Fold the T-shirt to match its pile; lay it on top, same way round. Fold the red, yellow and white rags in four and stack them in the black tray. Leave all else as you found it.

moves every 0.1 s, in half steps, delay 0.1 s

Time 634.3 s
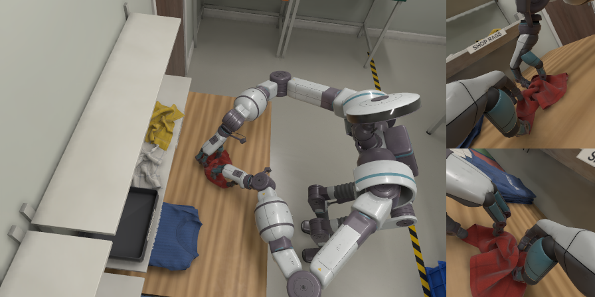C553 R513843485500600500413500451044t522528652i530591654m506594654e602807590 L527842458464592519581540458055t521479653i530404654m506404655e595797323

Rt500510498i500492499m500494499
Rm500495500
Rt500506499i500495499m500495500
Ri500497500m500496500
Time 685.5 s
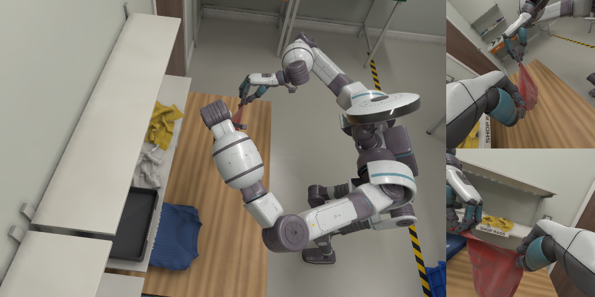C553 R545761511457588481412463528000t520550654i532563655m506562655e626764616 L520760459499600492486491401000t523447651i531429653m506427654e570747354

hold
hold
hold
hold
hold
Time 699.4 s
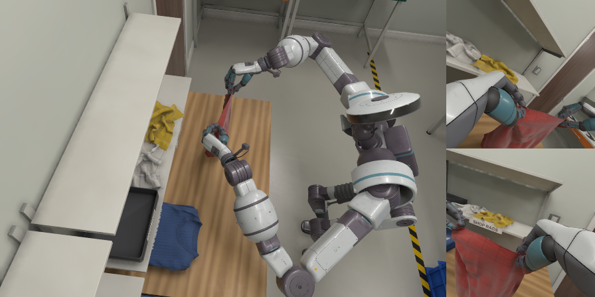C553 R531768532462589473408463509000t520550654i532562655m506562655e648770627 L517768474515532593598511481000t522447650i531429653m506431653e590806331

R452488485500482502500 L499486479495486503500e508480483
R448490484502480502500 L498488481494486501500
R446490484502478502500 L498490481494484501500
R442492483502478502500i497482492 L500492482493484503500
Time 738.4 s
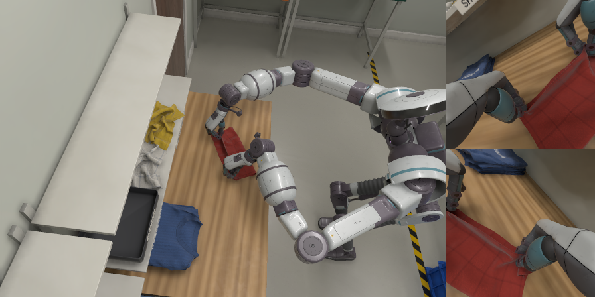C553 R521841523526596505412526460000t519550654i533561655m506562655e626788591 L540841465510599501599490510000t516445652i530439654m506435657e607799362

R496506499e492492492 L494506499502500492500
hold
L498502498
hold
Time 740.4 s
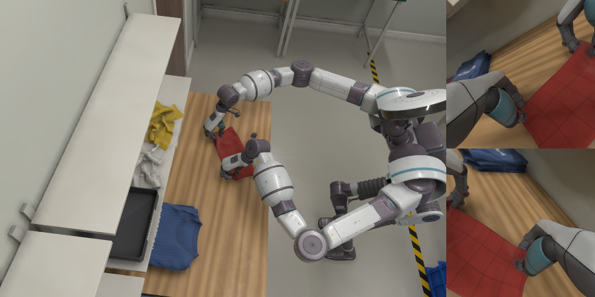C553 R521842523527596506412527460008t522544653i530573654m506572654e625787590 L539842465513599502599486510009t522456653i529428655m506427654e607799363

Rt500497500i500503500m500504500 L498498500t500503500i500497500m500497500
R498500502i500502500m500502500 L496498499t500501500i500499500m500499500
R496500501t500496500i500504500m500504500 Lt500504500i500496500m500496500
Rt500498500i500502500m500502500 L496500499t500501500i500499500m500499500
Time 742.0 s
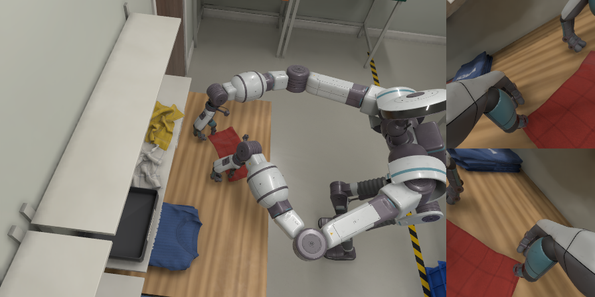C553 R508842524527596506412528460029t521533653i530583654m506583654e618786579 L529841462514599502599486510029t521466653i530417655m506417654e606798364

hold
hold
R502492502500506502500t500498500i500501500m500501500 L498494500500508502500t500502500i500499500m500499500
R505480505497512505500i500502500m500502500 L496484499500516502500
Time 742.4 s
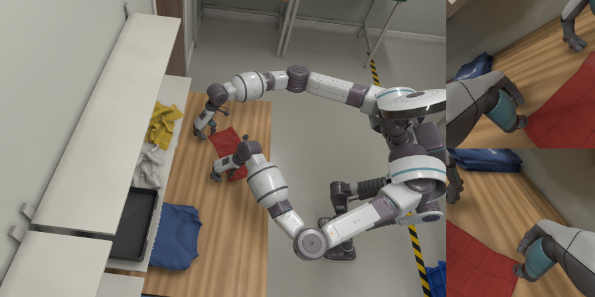C553 R508842524527596506412527461029t521533653i530583654m506583654e619786579 L529841462513599502599487510029t521467653i530417655m506417654e606798364

R510468508496518509500t500497500i500503500m500503500e520486537 L497476497501522504500t500503500i500497500m500497500
R512464509495520511500i500502500m500502500 L498472498501526506500t501501500i500499500m500499500e507482477
R514460509495524511500t500497500i500503500m500503500 L498468498501532506500t501503500i500497500m500497500
R516458510493528511500i500502500m500502500 L498464500503536507500t500501500i500499500m500499500
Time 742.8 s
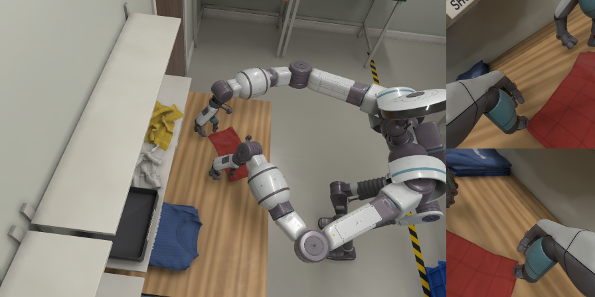C553 R509836525522598501407521471035t521531653i530585654m506586654e622784586 L528837461510599500599490495034t521469653i530415655m506415654e607796361

R517460508493528511500t501497500i500503500m500503500 L496466499503536505500t500504500i500496500m500496500
R519462508495528511500 L498468500501536504500t500501500i500499500m500499500
R520470504496528509500t500497500i500503500m500503500 L498474500502534502500t500504500i500496500m500496500
R518476502498528508500t500498500i500501500m500501500 L496478499502532502500t500501500i500499500m500499500
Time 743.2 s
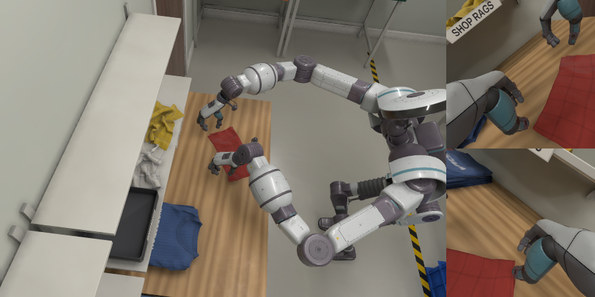C553 R513826527511599493401511493041t522527653i530589654m506589654e630782596 L528829461505600498594494465039t521472653i530412655m506412654e609792356

R519482498499526506500t500498500i500502500m500502500e513488517 L494482501502530500500t500503500i500497500m500497500e501486494
R520484494499524506500t500498500 L495484505500528498500t500501500i500499500m500499500
R525486491501526506500 L494484509502528498500t500502500i500498500m500498500
R527488488501526504500t500498500i500501500m500502500 L495484511502528500500
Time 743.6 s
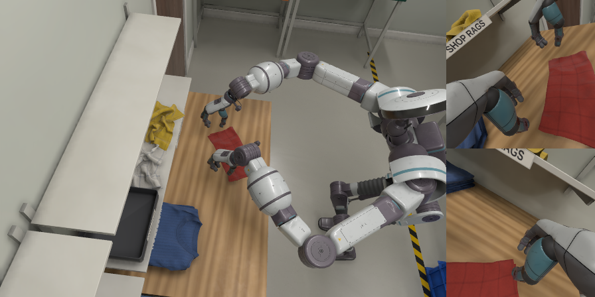C553 R517822526504599490401506513045t521525653i530591654m506591654e632780599 L526825462504600497583495445044t521474653i530409655m506410655e608790356

R530488484499526504500i500501500m500501500 L495484513502526498500t500502500m500498500
R533486481499526504500i500502500m500502500 L495484515502526498500
R537488480501526504500t500499500m500501500e498490500 L494486519504528499500t500502500i500499500
R538488476501526504500t500498500m500501500e498490500 L495486521505528497500
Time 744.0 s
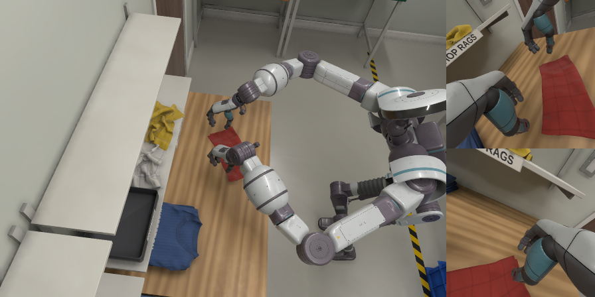C553 R524820523498599489405502533048t521524653i530592654m506593655e633779600 L525821465504600498570495429047t521476653i530408655m505408655e607790359

R541490472499528504500e492492492 L495488523505528497500t500502500i500498500m500499500
R543492471500528502500i500501500m500501500 L494488525505528497500
R546494467502528500500 L493488529505528497500m500498500
R549494464502528500500t500499500i500502500m500502500 L493488529505526497500i500499500
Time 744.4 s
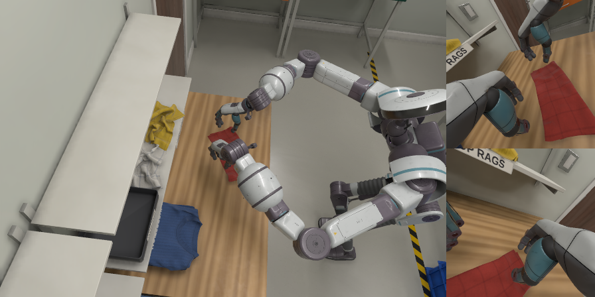C553 R533817517492599490414499552051t521522653i530594654m506594655e631779599 L524819470506600500553497415051t521477653i530406655m505407655e603790365

R552494460500528502500i500501500m500501500 L495492532505526495500t501501500i500499500
R552496458500530500500t500498500i500501500m500501500e476498470 L495492534507528495500i500499500e482496543
R555498457502530500500e469488462 L494492536507528495500t500502500i500499500m500499500
R555498455502530500500i500501500m500501500e469466464 L492492535505526497500i500499500
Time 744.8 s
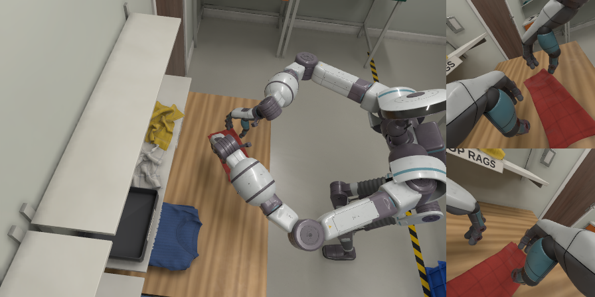C553 R544816509488599491428497570053t521521653i530595654m506595655e627778593 L523816478509600503534500406052t522478653i530405655m505405655e600790375

R551498456500526498500e469454462 L493496533505524497500i500499500m500499500
R546498461501524496500e473456465 L495496530505522497500t500501500i500499500
R536500469501518496500e477466466 L497496524503516497500
R525500479502512498500e484476478 L496498518502510498500
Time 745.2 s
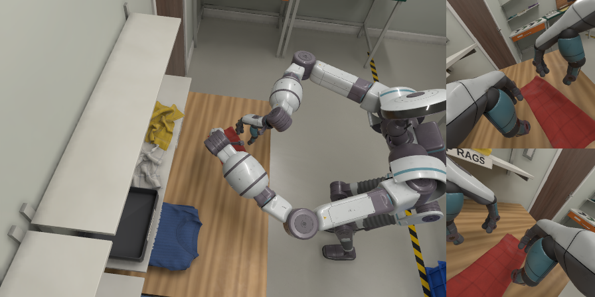C553 R553815502486599494442497581055t521520653i530595654m506596655e623771588 L522816484512599505519503402055t521479653i530405655m505404655e597789383

R513500489500506498500e491486486
R505500497 L502502502500502500500
R500500500500500498500
hold
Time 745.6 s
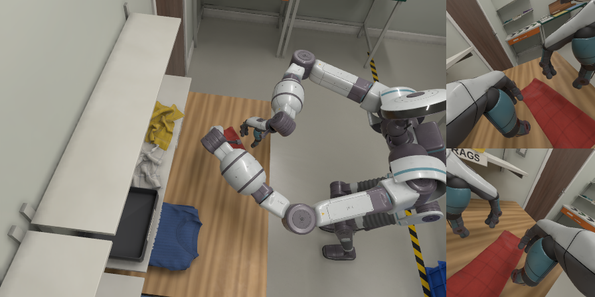C553 R557815499486599495447496584055t521520653i530596654m506596655e621768585 L521815486513599506514504401055t521480653i530404655m505404655e596789386

hold
hold
R500502498
hold
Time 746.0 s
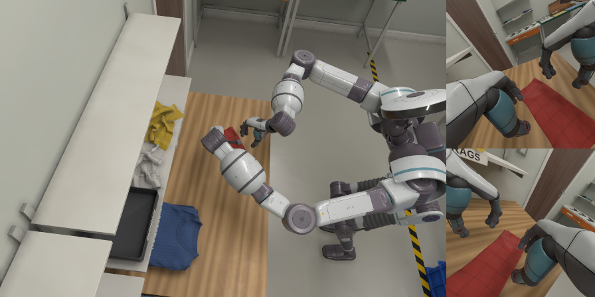C553 R557815499486599496446496584055t521520653i530596654m506596655e621768585 L521815486513599505514504401055t521480653i530404655m505404655e596789386

hold
hold
R497510503e502494502 L501508504500498500500
R494520507500498500500e505488507 L506520510
R493532513500496502500e510482512 L509534516502498498500
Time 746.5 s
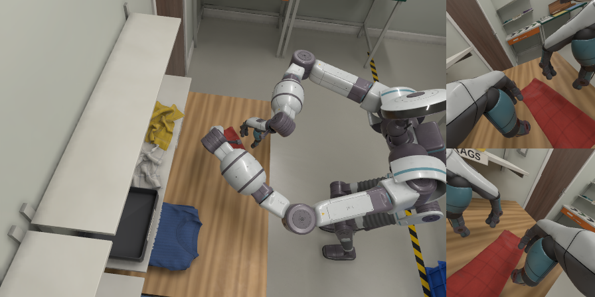C553 R557816499486599496446496584055t521520653i530596654m506596655e621768585 L521816486513599506515504401055t521480653i530404655m505404655e596789386

R490540516502496502500e510476512 L512540519502496498500
R489546520501494504500e513478517 L514548522502494498500
R489550520e512500519 L514552522502494498500
R490548516500496502500e509516514 L512550521502496498500
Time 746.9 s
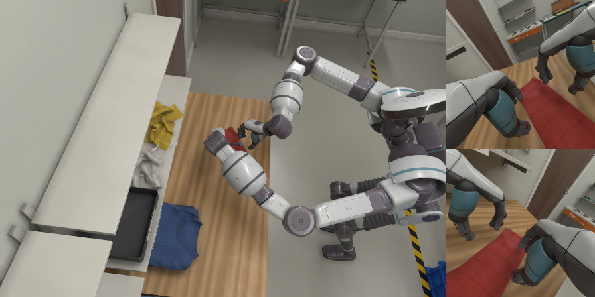C553 R555825502485599496444495582055t521520653i530596654m506596655e623764587 L524825490514599507518505402055t521480653i530404655m505404655e597795386

R491548512500496502500e506522510 L511548517502498498500
R494542509e505520507 L508544510502498498500
R497540505e502520502 L505542505
R498536502 L503536503
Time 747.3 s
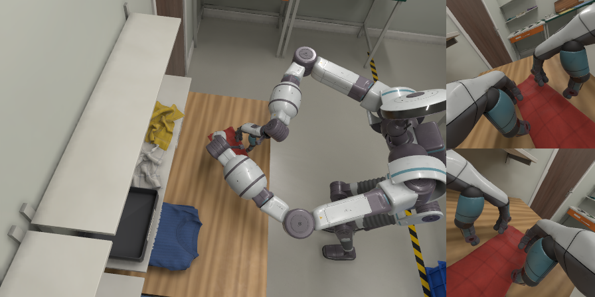C553 R553836506484599495442494581055t521520653i530596654m506596655e624768589 L526836494515598509520506402055t521480653i530404655m505404655e599802386

R498534500 L502532502
R498528500 L502528500
R500522500 L500522500
R500514498 L500514500
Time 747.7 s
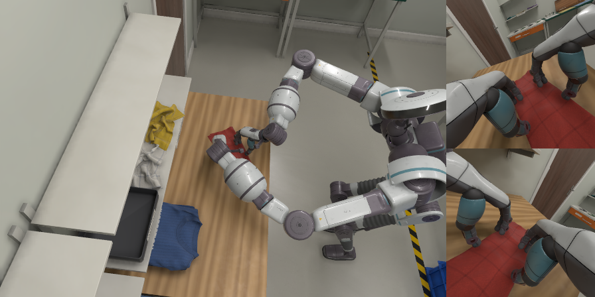C553 R552843506484599495442494581055t521520653i530596654m506596655e624772589 L527843495515598509520506402055t521480653i530404655m505404655e600805386

R500510498 L500508500
hold
L500502500
L500502500
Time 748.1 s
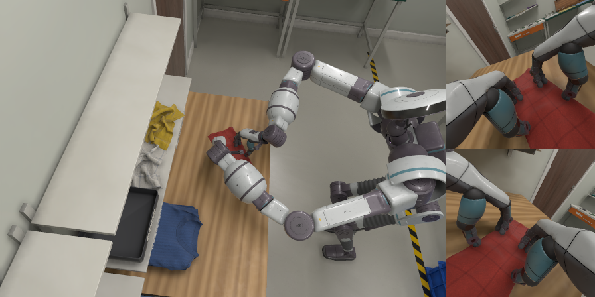C553 R552844505483599495442494581055t521520653i530596654m506596655e624773589 L527844495515598509520506402055t521480653i530404655m505404655e600806386

hold
hold
R500508500 L500508500
R500514500 L500514500
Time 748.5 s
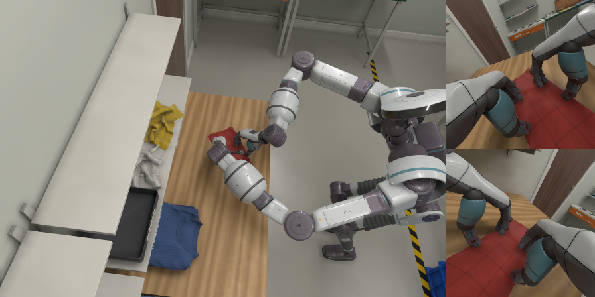C553 R552845505483598495442494581055t521520653i530596654m506596655e624773589 L527845495515598509520506402055t521480653i530404655m505404655e600806387

R500512500 L500512500
hold
hold
R498508502
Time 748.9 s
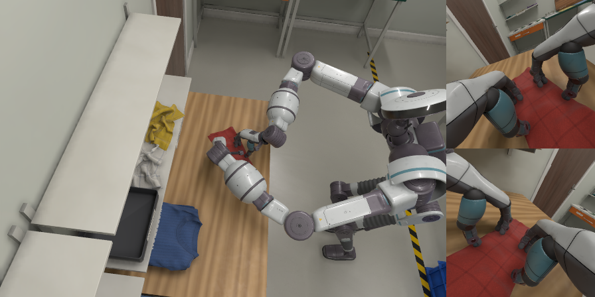C553 R552846505484598495442495581055t521521653i530596654m506596655e624774589 L527846495515598509520506402055t521480653i530404655m505404655e600807387

R498510502t501499501
Re497496495
Rt501498501
hold
Lt501501500
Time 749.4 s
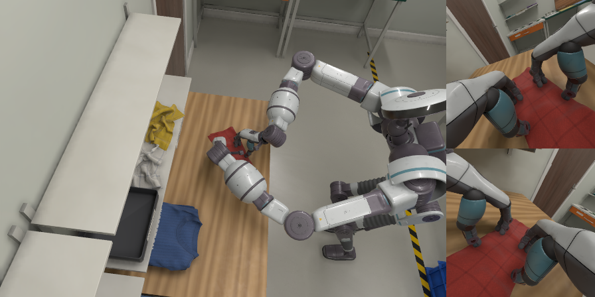C553 R552846505484599494442495581055t521521653i530596654m506596655e624773589 L527846495515598509520506402055t521480653i530404655m505404655e600806387

Rt501498500
hold
R500512500t501500500i500499500m500498500 L498508500t501499500i500502500m500501500
Rt501503500m500499500 Lt501497500
Rt501507500i500496500m500498500 Lt501493499i500505499m500503499
Rt501510499i500494500m500497499 Lt501490499i500506499m500504499
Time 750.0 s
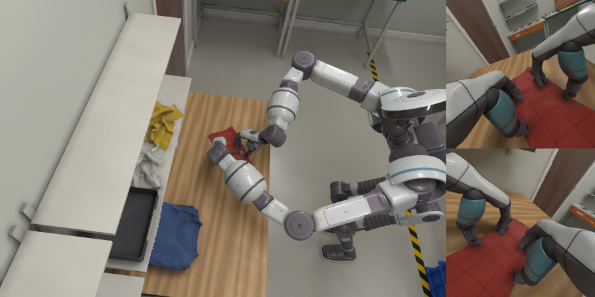C553 R553846505484599494442495581053t521521653i530595654m506595655e624773589 L527846494515598509520506402053t521479653i530406655m505405655e600806387

Rt501511498i500494499m500496499 Lt500489499i500506499m500504499
Rt501513498i500493499m500495499 Lt500489499i500506500m500504500
Rm500495499 Lt500490499i500506500m500505500
Rt500506500i500496500 Li500505499
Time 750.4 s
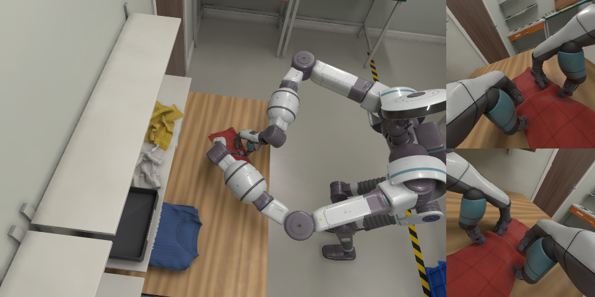C553 R552846505484599495442494581033t523534651i530586653m506590653e624773589 L527846495515598509520506402032t522465652i530415654m506411654e600807387

Rt499502500m500497500 Lt500498500i500503500m500504500
Rt499500501m500497501 Lt500501500
Rt499499501 Lt499503501i500499501
Lt499505502i500498501
Rt499501500i500499500m500497500 Lt499507502i500497501m500500501
